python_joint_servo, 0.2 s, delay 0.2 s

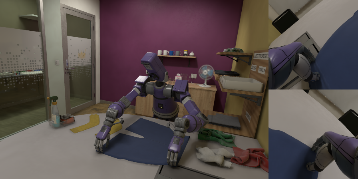R joints 105 7 -43 39 29 -63 23, 774 -118 16, 0 0 -100, 100 -1 0, 41, tips 15 18 124, 21 75 125, 4 75 125, -12 74 122. L joints 86 42 -37 82 44 -71 21, 671 287 18, 1 -1 -100, -100 2 -1, 39, tips 15 -21 124, 21 -74 125, 4 -75 125, -12 -74 122. Torso joints 270. Base. Camera 1511 460 617, -87 -45 -22, -47 88 4
right.servo_j([1.831, 0.120, -0.758, 0.679, 0.506, -1.098, 0.403])
right.gripper.move(0.041)
right.move_thumb(0.015, 0.018, 0.124)
right.move_index(0.021, 0.075, 0.125)
right.move_middle(0.004, 0.075, 0.125)
right.move_ring(-0.012, 0.074, 0.122)
left.servo_j([1.498, 0.727, -0.653, 1.430, 0.765, -1.233, 0.372])
left.gripper.move(0.039)
left.move_thumb(0.015, -0.021, 0.124)
left.move_index(0.021, -0.074, 0.125)
left.move_middle(0.004, -0.075, 0.125)
left.move_ring(-0.012, -0.074, 0.122)
torso.move(0.270)
base.move(0.000, 0.000, 0.000)

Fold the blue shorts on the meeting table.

right.servo_j([1.809, 0.138, -0.759, 0.730, 0.500, -1.117, 0.420])
right.gripper.move(0.000)
right.move_thumb(0.018, 0.054, 0.114)
right.move_index(0.020, 0.052, 0.119)
right.move_middle(0.004, 0.061, 0.122)
right.move_ring(-0.012, 0.064, 0.122)
left.servo_j([1.487, 0.735, -0.652, 1.443, 0.767, -1.237, 0.378])
left.gripper.move(0.000)
left.move_thumb(0.017, -0.053, 0.115)
left.move_index(0.021, -0.054, 0.120)
left.move_middle(0.004, -0.062, 0.123)
left.move_ring(-0.012, -0.065, 0.122)
